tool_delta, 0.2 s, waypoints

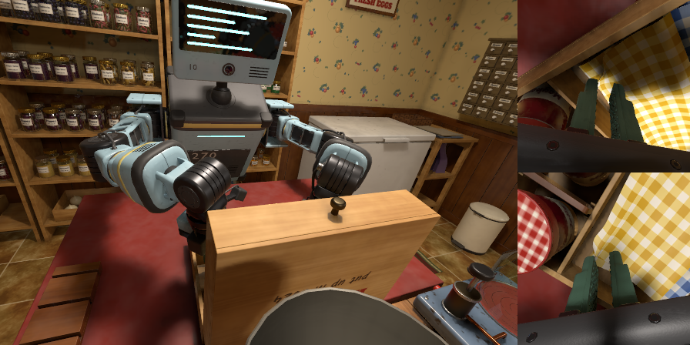R -53 413 389, 7 98 18, 91 1 -42, 14. L 148 415 456, -17 98 9, -43 1 -90, 15. Base. Camera 468, 5 45 89, 99 -11 0

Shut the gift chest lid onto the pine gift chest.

R504500478499500500500 L496500477500501500500 B500500500
